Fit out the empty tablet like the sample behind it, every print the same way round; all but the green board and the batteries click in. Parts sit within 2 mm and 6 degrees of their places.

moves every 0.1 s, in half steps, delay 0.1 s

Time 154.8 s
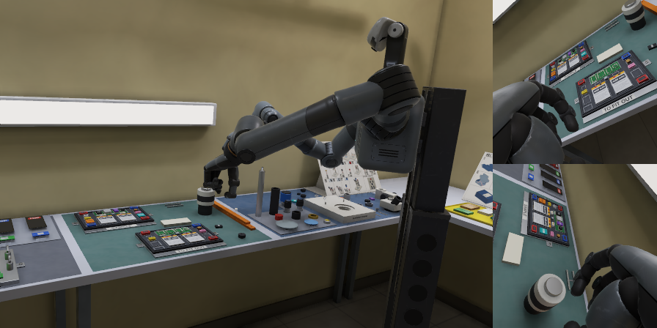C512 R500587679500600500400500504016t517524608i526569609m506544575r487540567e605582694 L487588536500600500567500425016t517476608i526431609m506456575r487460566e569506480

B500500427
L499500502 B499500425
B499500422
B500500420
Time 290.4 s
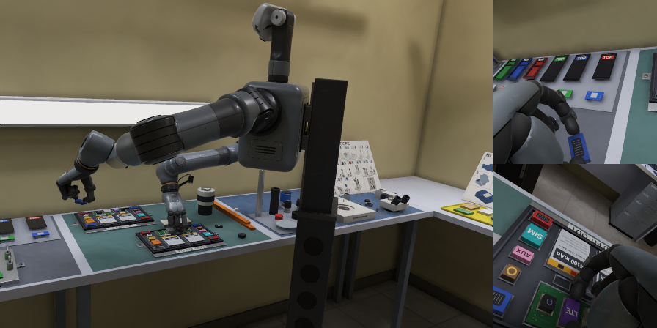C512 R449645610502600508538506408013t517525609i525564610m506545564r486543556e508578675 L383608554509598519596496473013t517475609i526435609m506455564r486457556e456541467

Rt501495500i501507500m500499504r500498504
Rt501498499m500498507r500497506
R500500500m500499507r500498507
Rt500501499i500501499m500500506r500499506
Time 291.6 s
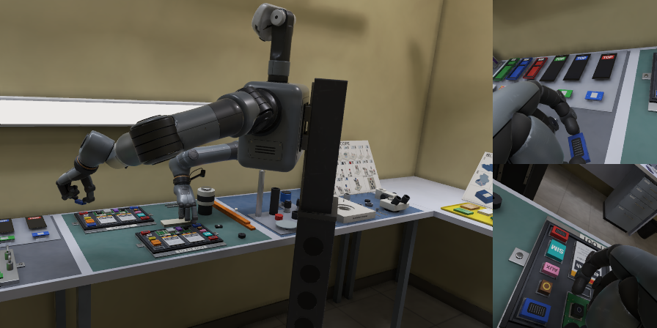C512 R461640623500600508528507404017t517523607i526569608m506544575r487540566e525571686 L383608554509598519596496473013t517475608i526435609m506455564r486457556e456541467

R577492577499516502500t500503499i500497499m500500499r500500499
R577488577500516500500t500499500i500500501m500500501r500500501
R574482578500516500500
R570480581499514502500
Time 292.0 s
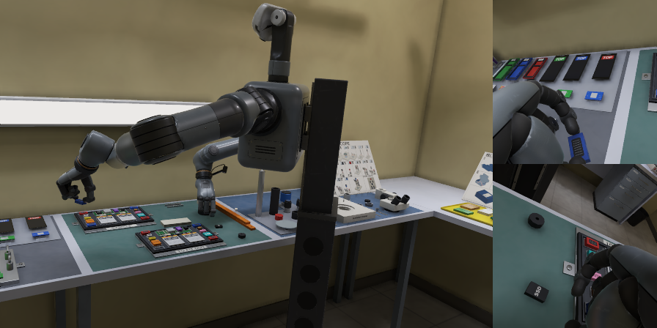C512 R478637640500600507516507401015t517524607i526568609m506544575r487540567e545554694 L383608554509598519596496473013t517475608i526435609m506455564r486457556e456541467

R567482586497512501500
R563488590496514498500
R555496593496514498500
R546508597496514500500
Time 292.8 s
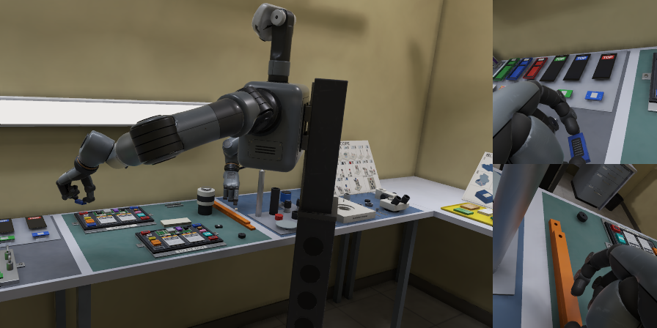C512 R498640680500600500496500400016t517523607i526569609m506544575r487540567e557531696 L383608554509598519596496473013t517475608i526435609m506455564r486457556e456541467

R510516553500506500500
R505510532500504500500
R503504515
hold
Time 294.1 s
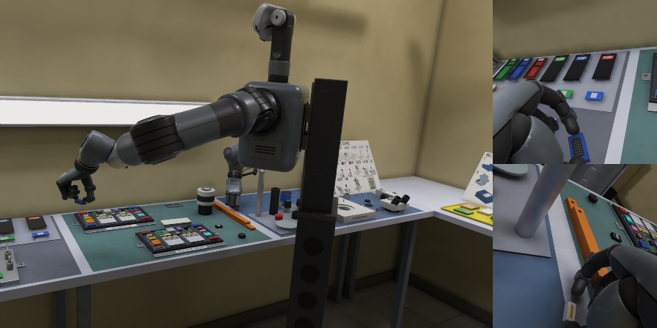C512 R499650688500600500492500400016t517523607i526569609m506544575r487540567e558541694 L383608554509598519596496473013t517475608i526435609m506455564r486457556e456541467

hold
hold
Rt500502501i500497500
Rt500504501i499495500
Rt500504500i499495500
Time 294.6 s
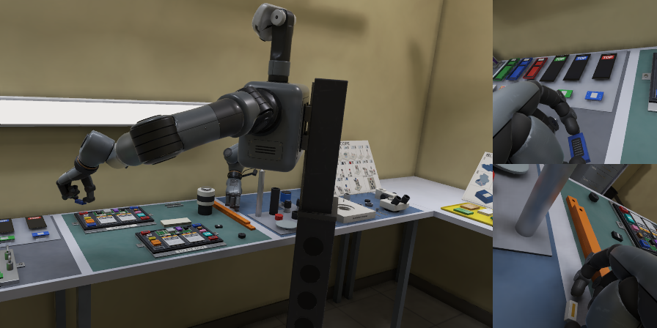C512 R499650688500600500492500400013t517525608i526566609m506544575r487540567e558541694 L383608554509598519596496473013t517475608i526435609m506455564r486457556e456541467

Rt500504500i499495500
Ri499495500
Rt500502500i500495500
Rt500498500i500499500
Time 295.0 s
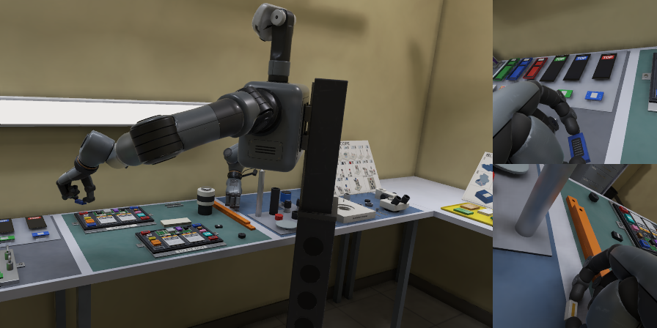C512 R499650688500600500492500400007t517528608i525560609m506544575r487540567e558541694 L383608554509598519596496473013t517475608i526435609m506455564r486457556e456541467

Rt501501498i500498498m500500499r500500499
Rt501504498i500496497m500500497r500500497
Rt501506498i500495497
R500498500m500500497r500500497
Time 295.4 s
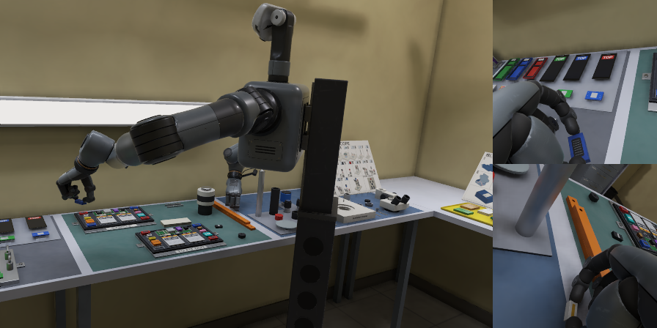C512 R499650688500600500492500400007t518529607i525560609m506544573r487540564e558541694 L383608554509598519596496473013t517475608i526435609m506455564r486457556e456541467

R500492500t500507498i499493497m500500497r500500497
R500486500m500500497r500500497
R500478500m500500497r500500497
R500472500m500500497r500500497
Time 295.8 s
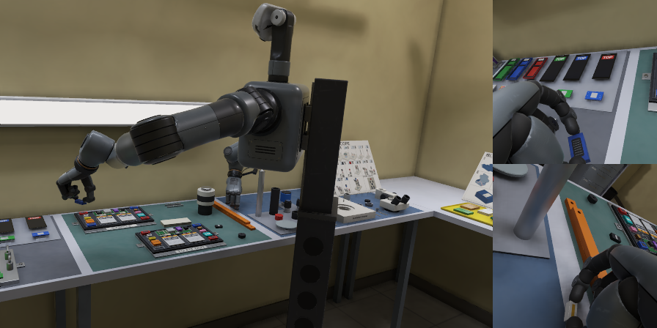C512 R499647688500600500492500400006t517529608i525560609m506544569r487540561e558538695 L383608554509598519596496473013t517475608i526435609m506455564r486457556e456541467

R500470500
R500472500m500500497r500501498
R500484500
hold
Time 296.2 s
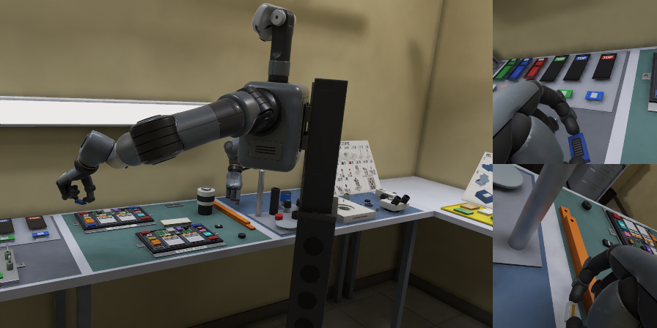C512 R499642688500600500492500400006t517529608i525560609m506544566r487541558e559533695 L383608554509598519596496473013t517475608i526435609m506455564r486457556e456541467

R500500500t502507497m500501498r500501499
hold
R499496497500498500500
R498480487500492500500
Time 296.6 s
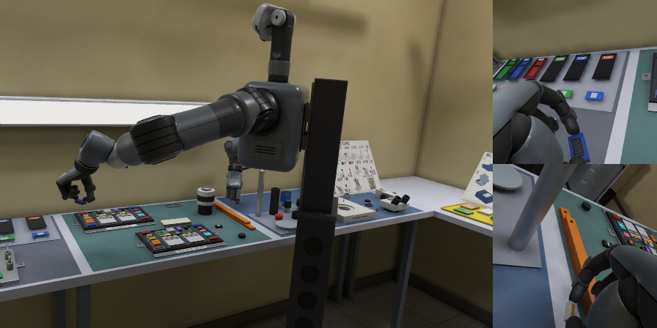C512 R499641688500600500493500400007t517529608i525560609m506545564r487542557e559533695 L383608554509598519596496473013t517475608i526435609m506455564r486457556e456541467

R493462476500482500500e485462508
R485448460501472498500
R476440448501466498500
R470444441500464500500
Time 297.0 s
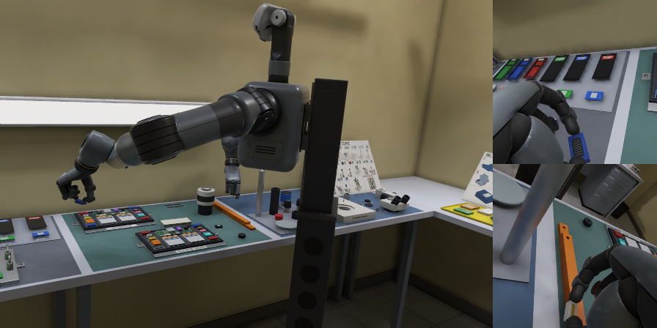C512 R496631680500600501512501401007t517529608i525560609m506545564r487542557e554524697 L383608554509598519596496473013t517475608i526435609m506455564r486457556e456541467

R465452438500462500500
R462458436500462500500
R461466434500464500500
R462472432500464500500
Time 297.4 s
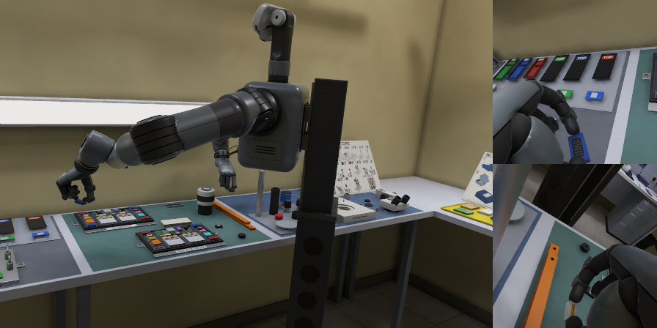C512 R488622666500600501539501408007t517529608i525560609m506545564r487542557e550529698 L383608554509598519596496473013t517475608i526435609m506455564r486457556e456541467

R463476430500464500500
R465480429500464500500
R467484430500462500500
R470488434500462500500
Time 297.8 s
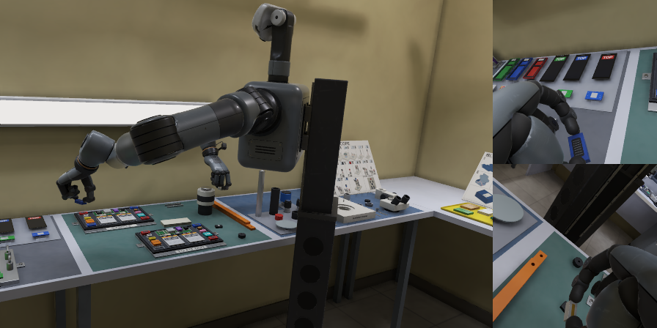C512 R481617651499600502563502423007t517529608i525560609m506545564r487542557e541544698 L383608554509598519596496473013t517475608i526435609m506455564r486457556e456541467

R473492436500464500500
R477498438500464500500
R478504440500464500500
R479510446500464500500
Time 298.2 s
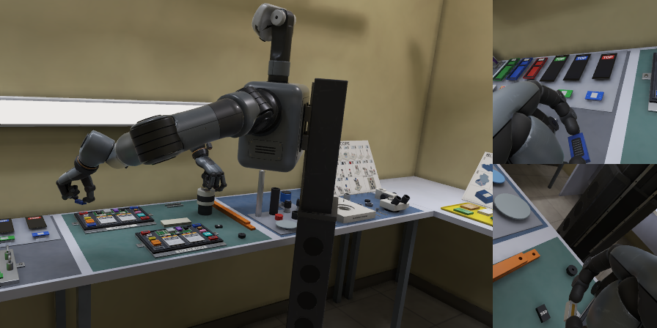C512 R476617637499600502582502443007t517529608i525560609m506545564r487542557e527557694 L383608554509598518596496473013t517475608i526435609m506455564r486457556e456541467

R479514450498464499500e431530477
R481520456498462499500e425508483
R481524458500462500500e424498484
R484528462499464502500e432502479
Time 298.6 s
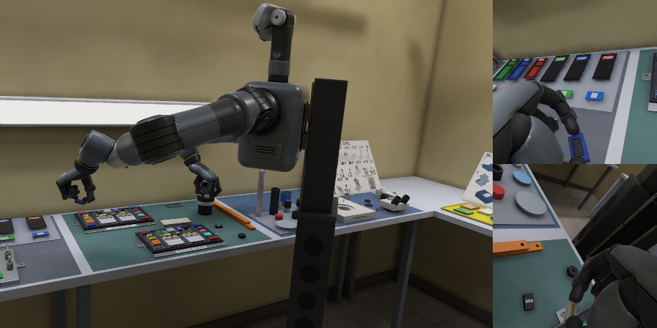C512 R471621627499600502595501469007t517529608i525560609m506545564r487542557e511561690 L383608554509598519596496473013t517475608i526435609m506455564r486457556e456541467

R485532465499464502500e436502475 Le498492499
R484536466498464499500e436502470
R483540468498464499500e437500466
R483542468499462502500e445508464
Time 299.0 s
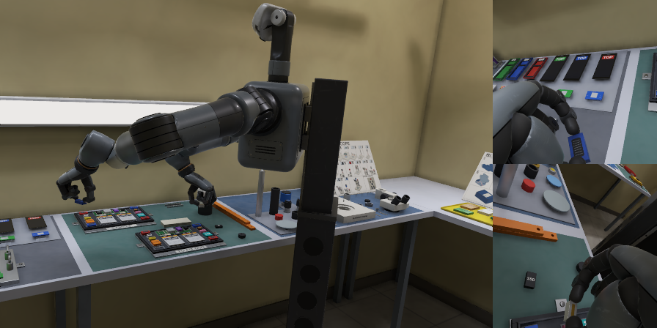C512 R468629620500600501600500496007t517529608i525560609m506545564r487542557e497561683 L383608554509598518596496473013t517475608i526435609m506455564r486457556e456540467

R481542467499464502500e445508459
R482542465500466500500e446504457
R483538468500470500500e454506455 Lt502493496i499507497
R486530472499476502500
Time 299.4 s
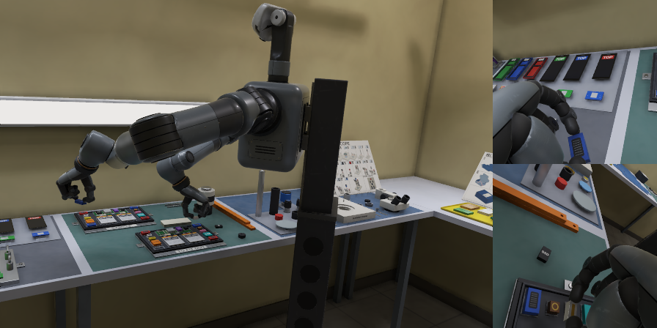C512 R464638613499600501598501522007t517529608i525560609m506545564r487542557e486563673 L383608554509598519596496473013t517475608i526435609m506455564r486457556e456540467

R488522476499484502500
R494512486
R498504495500498500500
R500500500
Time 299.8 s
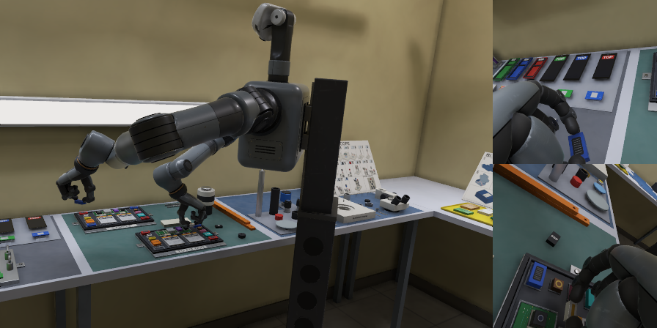C512 R462641609499600500596501529007t517529608i525560609m506545564r487542557e483565669 L383608554509598519596496473013t518474608i526434610m506455564r486457556e456540467

hold
R498502499
R488516484498498499500
R479530471
R484526475
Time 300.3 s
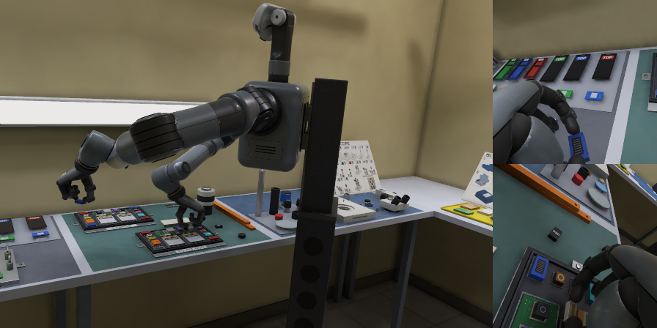C512 R460645606500600500595501530007t517529608i525560609m506545564r487542557e481567665 L383608554509598519596496473013t518474608i526434610m506455564r486457556e456540467

R494514490
R500508500499500502500
R504506502
Rt500506498i499492496r500501499
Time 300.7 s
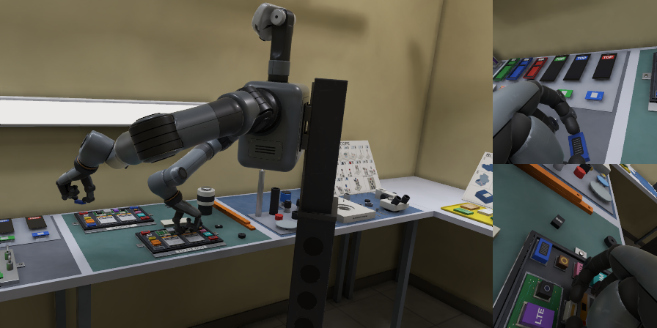C512 R459647605499600499595501530006t517529607i525560609m506545564r487542557e481567663 L383608554509598519596496473013t518474608i526434610m506455564r486457556e456540467

hold
hold
hold
hold
Rt501503499i500496498 Lt501495498
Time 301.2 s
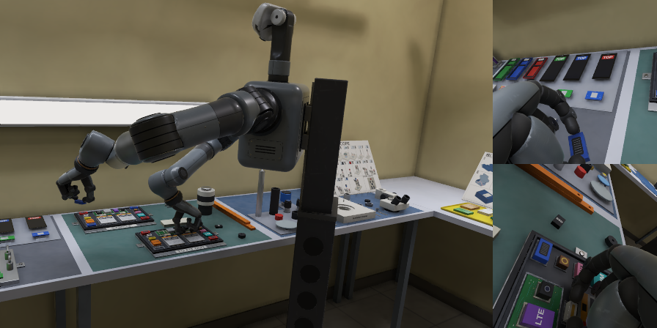C512 R459647605499600499595502530006t517529607i525560609m506545564r486543556e481567663 L383608554509598519596496473013t518474608i526434610m506455564r486457556e456540467

Rt500501500i500499500
Rt500499500i500501500
Rt500498500i500502500
Rt500497500i500503500
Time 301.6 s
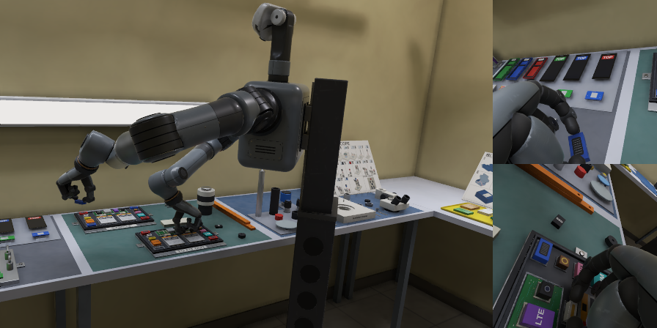C512 R459647605499600499595501530008t517528607i525561609m506545564r486543556e481568663 L383608554509598519596496473013t518474608i526434610m506455564r486457556e456540467

Rt500496500i500503500
Rt500495500i500503500
hold
R498492499t500496501 L504504502500506500500
